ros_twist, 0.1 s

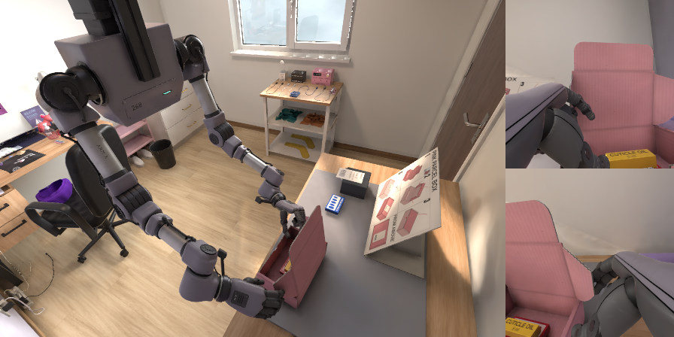R 632 -162 147, 18 66 -73, 98 -6 19, 55, tips 15 12 124, 24 84 125, 5 81 125, -14 81 122, -35 82 110. L 593 69 111, 58 -61 -54, -76 -17 -63, 35, tips 16 -12 125, 24 -81 126, 5 -44 74, -11 -40 66, -27 -38 59. Base. Camera 826 -418 865, -49 60 -63, 81 58 -8

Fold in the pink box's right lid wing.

right_twist: {linear: {x: -0.017, y: 0.155, z: -0.034}, angular: {x: -0.06, y: -0.38, z: -0.08}}
right_gripper: {position: 0.054}
right_thumb: {thumb_x: 0.000, thumb_y: 0.000, thumb_z: 0.000}
right_index: {index_x: 0.000, index_y: 0.000, index_z: 0.000}
right_middle: {middle_x: 0.000, middle_y: 0.000, middle_z: 0.000}
right_ring: {ring_x: 0.000, ring_y: 0.000, ring_z: 0.000}
right_little: {little_x: 0.000, little_y: 0.000, little_z: 0.000}
left_twist: {linear: {x: 0.000, y: 0.000, z: 0.000}, angular: {x: 0.00, y: 0.00, z: 0.00}}
left_gripper: {position: 0.050}
left_thumb: {thumb_x: -0.008, thumb_y: -0.003, thumb_z: -0.010}
left_index: {index_x: 0.000, index_y: 0.000, index_z: 0.000}
left_middle: {middle_x: 0.000, middle_y: 0.000, middle_z: 0.000}
left_ring: {ring_x: 0.000, ring_y: 0.000, ring_z: 0.000}
left_little: {little_x: 0.000, little_y: 0.000, little_z: 0.000}
cmd_vel: {linear: {x: 0.000, y: 0.000}, angular: {z: 0.00}}
